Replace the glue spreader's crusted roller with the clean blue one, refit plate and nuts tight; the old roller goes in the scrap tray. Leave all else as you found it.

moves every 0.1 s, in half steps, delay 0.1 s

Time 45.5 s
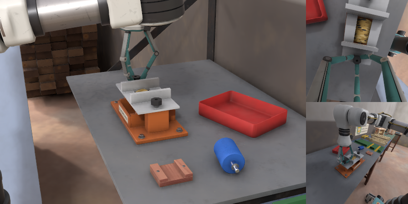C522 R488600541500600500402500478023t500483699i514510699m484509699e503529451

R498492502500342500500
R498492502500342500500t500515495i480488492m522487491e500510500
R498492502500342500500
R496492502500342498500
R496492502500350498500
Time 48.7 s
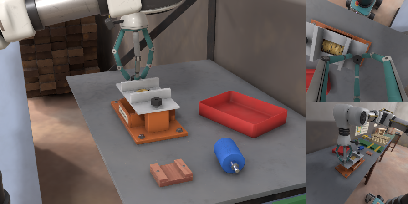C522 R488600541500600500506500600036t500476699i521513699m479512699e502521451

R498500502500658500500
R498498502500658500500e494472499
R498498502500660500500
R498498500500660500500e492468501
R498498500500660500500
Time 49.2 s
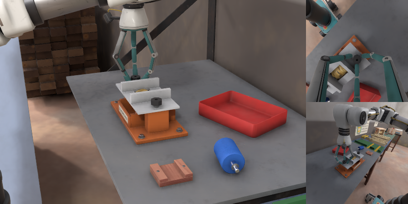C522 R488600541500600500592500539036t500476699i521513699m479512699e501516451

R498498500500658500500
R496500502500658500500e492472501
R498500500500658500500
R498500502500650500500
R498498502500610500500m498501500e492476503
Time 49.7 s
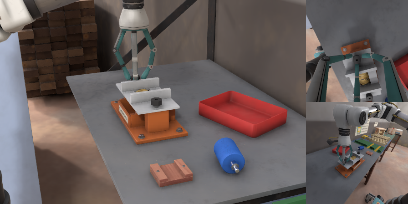C522 R488600541500600500576500435036t500476699i521513699m479512699e499509452

hold
hold
R498498502500506500500
hold
hold
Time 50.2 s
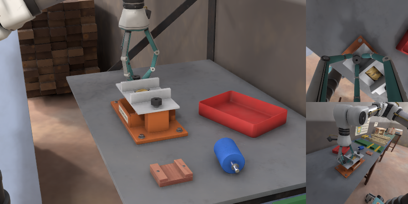C522 R488600541500600500556500417036t500476699i521513699m478513699e498507452

Rt500505500i497498500m504498500
R496498500500498500500
R496498500500496500500t500505500
R496498500500492500500t500501500i497498500m504498500
R498500502500480498500t500499500i497498501
R498500502500462498500i497498501m504498501
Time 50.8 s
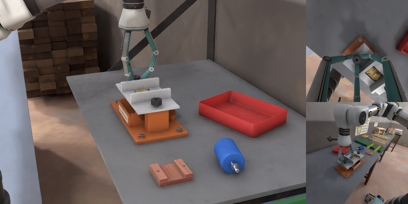C522 R488600541500600500559500419027t500480700i517510699m483510699e498508452

R498498502500424500500i496498500m499500500
R498498502500388500500t500505498i496497498m504498498e510530495
R498498502500360500500t500511497i489492495m512494495
R498498502500348500500t500514496i485489493m516491494e510534497
R498498502500344500500
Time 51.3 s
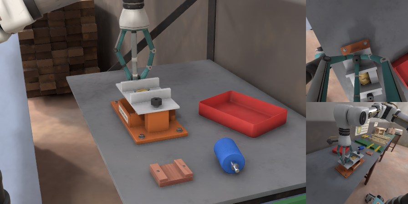C522 R488600541500600500596500471023t500481699i515510699m485509699e500513451

R498498502500342500500t500513496i483488493m515490494e508530497
R498498500500342498500t500515495i481487492m517489493
R498498500500342498500t500516495i480486492m518488493
R496498500500342498500i481486492e506528499
R498498500498342500500t500515495
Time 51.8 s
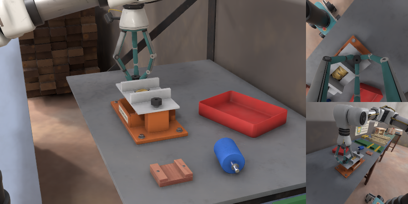C522 R488600542500600501569500572022t500482699i514511699m486509699e501519451

R498498500498342500500
R498498500498342500500e504522500
R498498500500342500500
R498496500500342500500
R498498500500342500500
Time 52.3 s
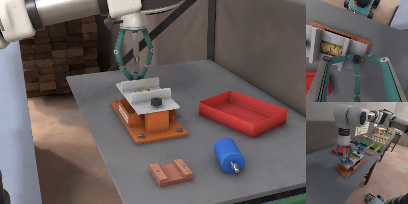C522 R488600542500600500466500594022t500482698i514511699m485509699e502524451

R498498500500342500500e504522496
R498496500500342498500
R498496500500342498500
R500494500500342498500e502514500
R500494500500342500500i482485492m519488492
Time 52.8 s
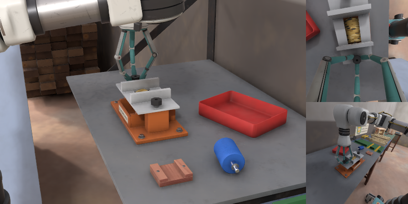C522 R488600541500600500401500512022t500482698i513511699m485509699e503528450

R500494500500342500500
R500492500500342498500e500510504
R500492500500342498500e500510502
R498492502500342498500e500508502
R498492502500342498500e502514500
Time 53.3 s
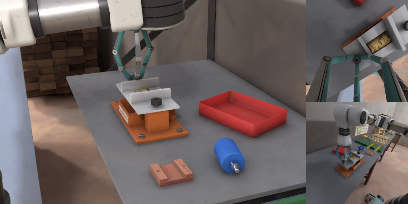C522 R488600541500600500445500416022t500482699i513511699m485508699e503531451

R500492502500350500500e502514498
R498492502500390500500e500508502
hold
R498492502i484485492m521490492
hold
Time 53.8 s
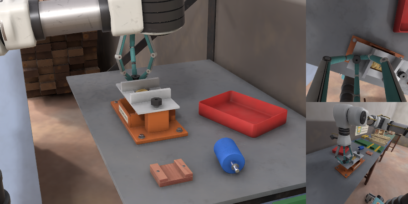C522 R488600541500600500522500402022t500481699i513510699m485508699e503532451

hold
hold
Rt500508498i491493497m510494497
R498492502500504498500t500499500i499500500m500499500
R498492502500516498500i501500500m499500500
R498494502500536500500t500499500i501501500m499501500
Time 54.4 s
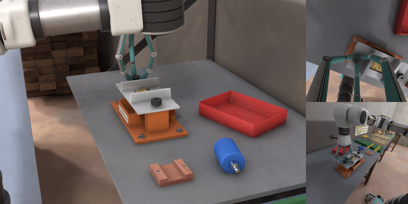C522 R488599541500600500521500402026t500480699i515511700m483510700e503532451

R498498502500574500500t500498499i502501499m499501499
R498500502500614500500t500497499i502501499m499501499e500494496
R498500502500642500500t500497500i503501500m498500499
R496500502500654500500t500500501i502501500m498499499
R496500500500656500500t500500501i503501500m497500500e500488496
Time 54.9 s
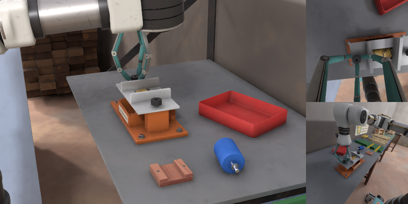C522 R488599541500600500449500414032t500477699i518512699m481511699e503531451

R498500500500658500500i503501500
R498498500500658500500t500499500m498501501e498480498
R498498502500658500500i502500500
R498498502500658500500t500499500
R496500502500658500500e498482500
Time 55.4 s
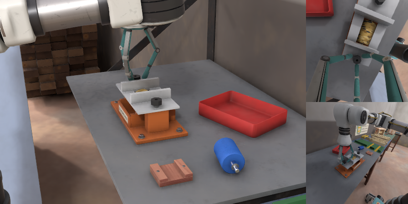C522 R488599541500600500400500507036t500476699i521513699m479512699e503527451

R498500502500658500500t500499500
R498500502500658500500
R498498502500658500500e496478502
R498498502500660500500
R498498500500660500500
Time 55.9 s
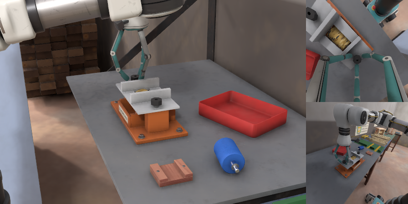C522 R488599541500600500462500593037t500475699i521513699m479512699e502523451

R496500502500658500500e496478498
R498500502500658500500
R498500502500658500500
R498498502500658500500e496478498
R498498500500658500500
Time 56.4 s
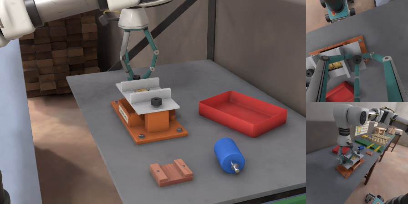C522 R488600541500600500566500575037t500475699i521513699m479512699e501518451

R498498500500658500500e492468501
R498498502500660500500
R498498502500660500500
R498500502500658500500e492472499
R498500500500658500500
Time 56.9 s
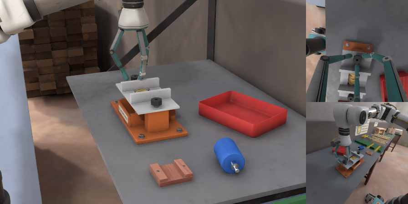C522 R488600541500600500596500474036t500475699i521513699m480512699e499512452

R498500500500650500500
R496498500500610498500e492474501
hold
R498498502
R498498502500506500500
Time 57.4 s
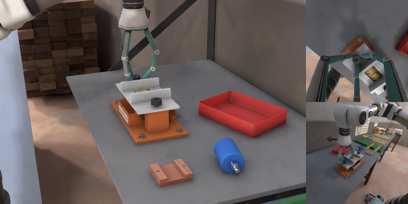C522 R488600541500600500557500418036t500475699i521513699m479512699e498507452

R498498502
hold
Rt500504500i497498500m504498500
R498498502500498500500
R498498502500496500500t500504500m504498500
R498498502500494500500t500500501i497498500m504498500
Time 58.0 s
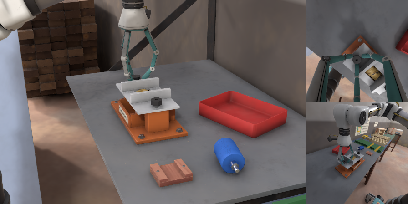C522 R488600541500600500557500418030t500478699i519511699m482510699e498507452

R498498502500488500500t500499500i497498500m504498500
R498498502500476500500m504498500
R498498502500446500500i497498501m500500499
R498498502500404500500t500501500i499499500m503499499
R498498502500370500500t500508498i492495497m511495496e510530495
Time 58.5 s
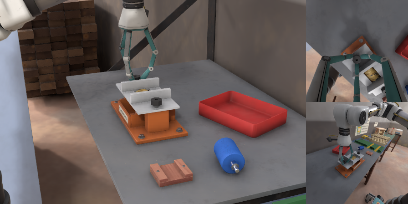C522 R488600541500600500571500430027t500478699i516510700m483509700e499509452

R498500502500352500500t500514496i484490493m519490493
R496498502500344500500t500516494i480488491m523488491
R496498502500342500500t500514495e508530497
R498498502500342500500t500513496i480487492
R498496502500342500500
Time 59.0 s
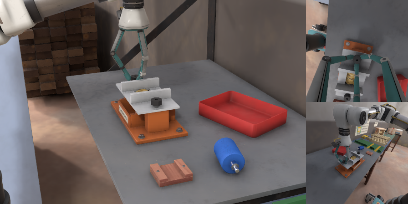C522 R488600541500600500597500526022t500482698i515510699m485507699e500515451

R496498502500342500500
R496498500500342500500i481487492m522490491e506526499
R496498500500342500500
R496498500500342500500
R496498500500342500500e504522498
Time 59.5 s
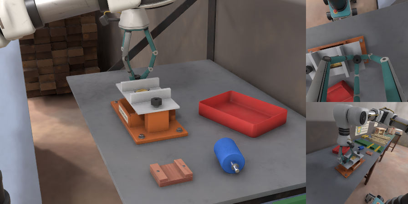C522 R488600541500600500520500598022t500482698i515510699m485508699e502521451

R496498500500342500500
R496498500500342500500
R496498500500342500500
R498496498500342498500m523491491e504522498
R498496498500342498500
